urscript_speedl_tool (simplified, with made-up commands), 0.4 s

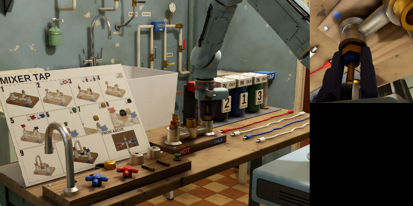R 164 330 1401, 0 100 1, -97 0 -24, 23. Base. Camera 399, 0 20 98, 100 0 0

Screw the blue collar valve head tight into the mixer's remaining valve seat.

speedl(in_tool([-0.018, -0.012, 0.000, 0.01, 0.02, 1.79]), a=5)
rq_move(205)
set_base([0.000, 0.000, 0.000])
